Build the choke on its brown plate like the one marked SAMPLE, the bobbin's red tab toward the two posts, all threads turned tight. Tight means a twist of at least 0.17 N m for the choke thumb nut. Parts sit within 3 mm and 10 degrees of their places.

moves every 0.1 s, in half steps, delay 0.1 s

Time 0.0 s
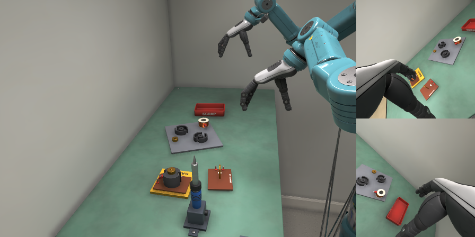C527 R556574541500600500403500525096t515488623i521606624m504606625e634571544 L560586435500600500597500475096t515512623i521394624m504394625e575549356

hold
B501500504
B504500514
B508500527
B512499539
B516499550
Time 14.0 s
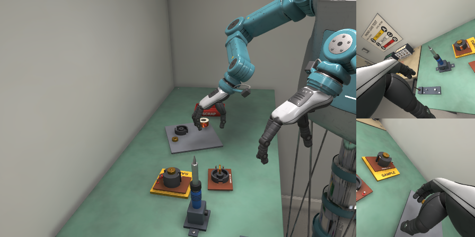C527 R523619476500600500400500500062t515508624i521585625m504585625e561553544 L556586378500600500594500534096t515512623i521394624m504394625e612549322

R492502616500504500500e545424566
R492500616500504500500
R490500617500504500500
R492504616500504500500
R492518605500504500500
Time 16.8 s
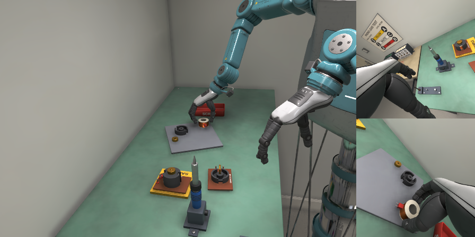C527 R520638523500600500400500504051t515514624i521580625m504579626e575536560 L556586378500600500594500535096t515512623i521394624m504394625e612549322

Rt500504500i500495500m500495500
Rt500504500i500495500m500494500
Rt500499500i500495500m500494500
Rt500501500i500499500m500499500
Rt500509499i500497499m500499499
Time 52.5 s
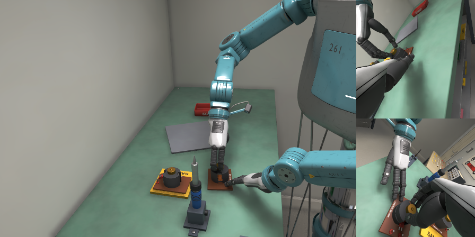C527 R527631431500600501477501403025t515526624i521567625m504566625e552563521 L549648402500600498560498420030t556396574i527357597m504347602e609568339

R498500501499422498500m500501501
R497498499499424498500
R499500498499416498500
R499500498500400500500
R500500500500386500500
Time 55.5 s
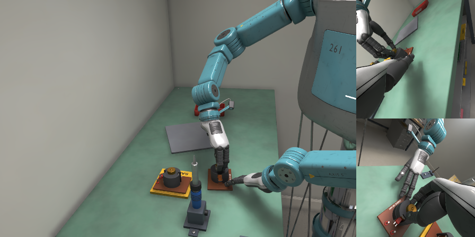C527 R527631431500600501509501400016t515531624i521563625m504561625e546558516 L549648402500600498560498420029t556396574i527357597m504347602e609568339

R497502499500574500500e532532526
R497502499500576500500
R497504499498590501500
R497504499498604501500
R496502500501612502500
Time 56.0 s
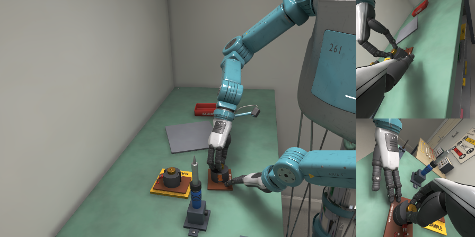C527 R527631431501600500438500421016t515531624i521562625m504561625e555567521 L549648402500600498560498420029t556396574i527357597m504347602e609568339

R496502500501618502500e551568429
R494502500501620502500
R494502502501622502500
R494502502502622499500e537534381
R496502502502618499500
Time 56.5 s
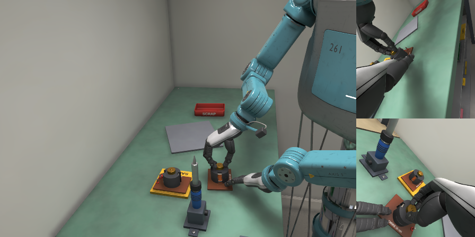C527 R527631431500600499402500518016t515530624i521562625m504561625e569584502 L549648402500600498560498420029t556396574i527357597m504347602e609568339

R498502501503580501500 Lm500518517
R501502502503532501500
Lm500518517
hold
R498502501t501516495i499492497m501496498 Lm500517516
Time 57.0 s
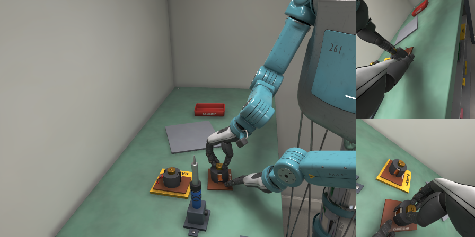C527 R526631431500600500421500561016t515530624i521562625m504561625e573586484 L549648402500600498560498420030t556396574i527357597m505346602e609568339

Rt500507498i500496499m500498499
R498502501500496500500t500499500i500501500m500501500
R498500501500460500500t500499500i500501500 Lm500517516
R498500501502412499500t500499500i500502500m500502500e473492591
R498500501502386499500t500499500i500502500m500502500
R500500500499380498500t499498500i500503500m500503500
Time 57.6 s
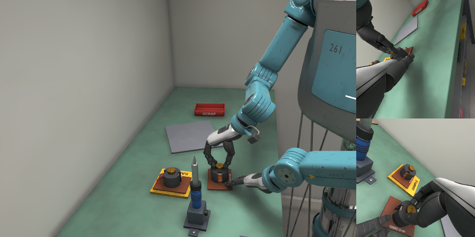C527 R526631431499600501403499524021t516527625i521564625m504563625e571586493 L549648402500600498560498420030t556396574i527357597m505346601e609568339

R501500497499378498500i500502500e457448609
R502500499499378498500t499499499 Lm499517515
R502500499499382498500t500500499m500502500
R502500499499386498500t500501500i500501500m500502500 Lm499518515
R500500500497398499500 Lm500519516
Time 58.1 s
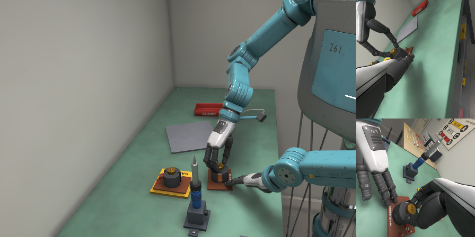C527 R527631431500600502434501425025t515525624i521566625m504566625e559573518 L549648402500600498560498420030t556396574i527357597m504346601e609568339

R497498499497412497500 Lm500519516
R497498499498422496500 Lm500520517
R496498500499424498500 Lm500519516
R497498499497424499500
R497498499497424499500 Lm500518516
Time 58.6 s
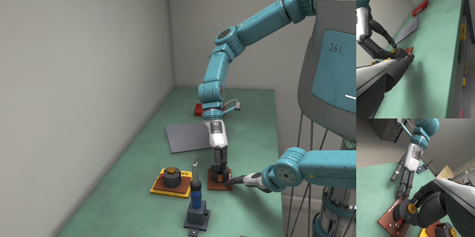C527 R527631432500600501505501400026t515526624i521567625m504567625e547558518 L549648402500600498560498420029t556396574i527357597m504347602e609568339

R499500498500416500500
R499500498500400500500 Lm500518517
R499500498500386500500 Lm500519517
R499500498500380500500
R499500498500380500500
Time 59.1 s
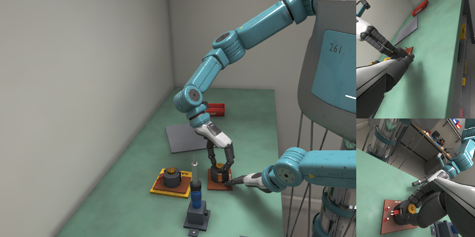C527 R527631432500600500581500442026t515526624i521567625m504567625e543558500 L549648402500600498560498420030t556396574i527357597m504346602e609568339

R497502499502380499500
R497502499503398501500
R497500499503444501500
R496500502501482502500
R497502503
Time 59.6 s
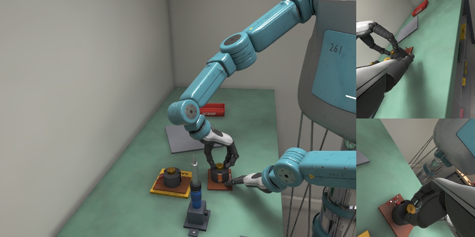C527 R527631431501600500598499518026t515526624i521567625m504567625e545554470 L549648402500600498560498420030t556396574i527357597m504347602e609568339

Lm500519517
hold
hold
hold
R498504501
hold
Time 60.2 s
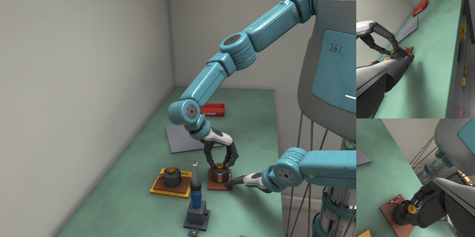C527 R527631432500600500598500518026t515526624i521567625m504567625e545554470 L549648402500600498560498420030t556396574i527357597m504347602e609568339

hold
hold
Rt500505500i500496500m500495500
R499502498500498500500
Rt500505500i500496500m500495500
Rt500499500i499500500m500495500
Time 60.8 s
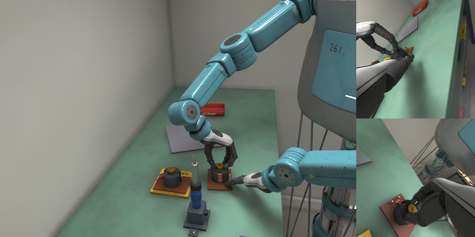C527 R527631432500600500598500519020t515529625i521564625m504563625e546555470 L549648402500600498560498420030t556396574i527357597m504347602e609568339

Rt500504499i500498499m500499499
R499502498500508500500t501511497i500494498m501497498
R499502498500550500500t501518495i500490497m501496498e482502551
R499502498500594500500
R498502501500616500500m500495498 Lm499519517
R500502500499620498500t502517495i499490497m500494498e495516639
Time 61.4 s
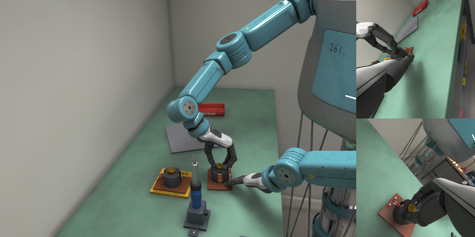C527 R527631431499600500599501484017t515530624i522563625m504562625e543555480 L549648402500600498560498420030t556396574i527357597m505347602e609568339

R499502498499620498500t503518494
R497502499500616500500
R497500499498602501500
R497502499498586501500
R497502499497576499500
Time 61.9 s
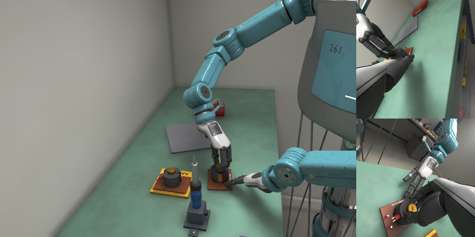C527 R527631432499600501535501406016t515531624i522563625m504562625e545558512 L549648402500600498560498420030t556396574i527357597m504347602e609568339

R497502499497574499500 Lm500519517
R499502498499572498500
R498502496500572500500 Lm501519517
R498502496500580500500
R497502497500596500500
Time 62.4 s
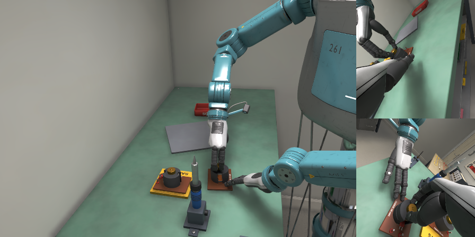C527 R527632431500600500468501405016t515531624i522563625m504562625e550561521 L549648402500600498560498420030t556396574i527357597m504347602e609568339

R495502498500608500500
R495500498501616502500
R495500498501620502500
R494502500501622502500
R494500500502622499500e539540386
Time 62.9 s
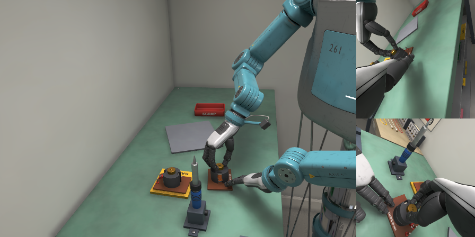C527 R527631431500600499404500473016t514531624i522562625m504562625e564580510 L549648402500600498560498420030t556396574i527357597m504347602e609568339

R496500502502622499500t504518494 Lm500519516
R496500502503602501500
R498500501504556500500
R498500501502518499500
hold
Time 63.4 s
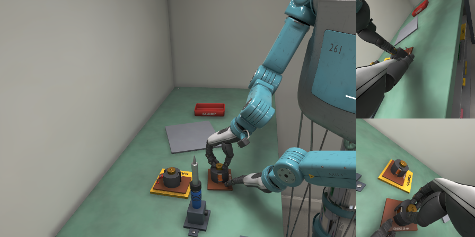C527 R527632431500600500420500559016t515530624i522562625m504561625e572586485 L549648402500600498560498420030t556396574i527357597m504347602e609568339

hold
Rt502511497i499494498m500497498
R498500501502490499500t500502500i500499500m500499500 Lm500518517
R498498501502450499500t500499500i500501500m500501500e482496551
R497498499502408499500t500499500i500502500m500502500
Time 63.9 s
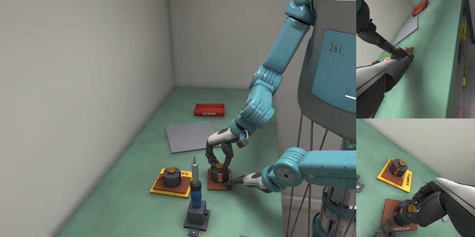C527 R526631431500600500419500559018t515529624i522562625m504562625e572586485 L549648402500600498560498420030t556396574i527357597m504347602e609568339

R498498501500384500500t500499500i500502500m500503500e464474615 Lm500518517
R501500502499378498500t500499499i500503500m500503500 Lm500519517
R503502501501378497500t499499499i500501500
R502504499501378497500e450434588
R502502499499382498500m500501500 Lm500518516
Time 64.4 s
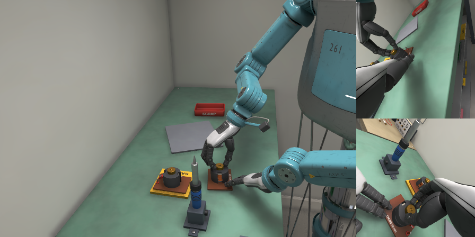C527 R526631431499600500406500466024t515526624i522565625m504565625e563578512 L549648402500600498560499420030t556396574i527357597m504347602e609568339

R503502501499388498500t500501500i500501500m500502500 Lm500517515
R503500501499402498500
R498500501499416498500i499502500 Lm500517514
R496500502499424498500 Lm500517515
R496500502499428498500
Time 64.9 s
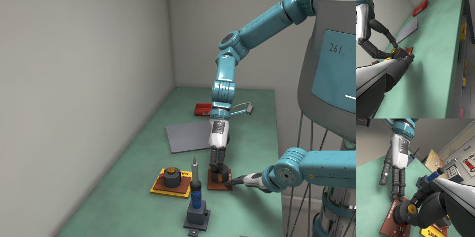C527 R527631431499600501473501404025t515526624i522566625m504567625e550561520 L549648402500600498560498420030t556396574i527357597m504347602e609568339

R497500499499428498500
R497500499499426498500 Lm500518516
R499500498499416498500
R500500500500400500500
R499500498500386500500
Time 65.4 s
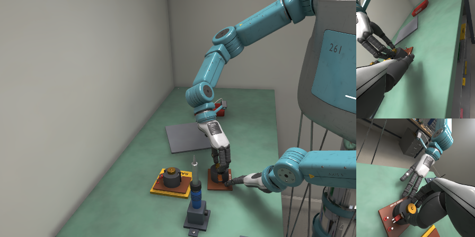C527 R526631432500600501541501409025t515527624i521567625m504567625e544557510 L549648402500600498560498420030t556396574i527357597m504346601e609568339

R499500498500382500500
R499502498500380500500
R498502501500380500500
R498500501503398501500
R498500501503442501500
